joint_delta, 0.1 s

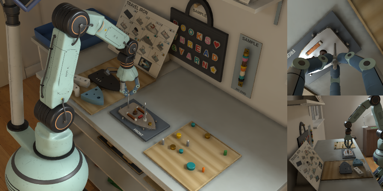R joints -5 4 122 -1 44 -14, 359 31 121, 0 0 -100, 94 34 0, 11, tips 0 -13 146, 12 6 147, -12 7 146. Torso joints 245. Base. Camera -560 -1107 1261, 52 58 -62, 75 -66 0

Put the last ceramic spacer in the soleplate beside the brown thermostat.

R501533518499448501489t500505498i491497496m507496496
